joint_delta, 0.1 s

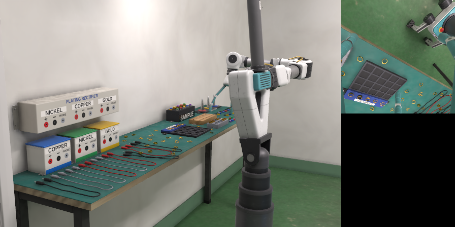R joints 82 103 -70 115 -74 91 92, 345 -422 124, 1 19 -98, -20 96 19, 175, tips 0 -96 200, 83 48 200, -83 48 200. Torso joints 260. Base. Camera -594 1526 542, 55 -81 -19, -83 -56 0

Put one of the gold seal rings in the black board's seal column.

R570435435491455520489500 B500500500
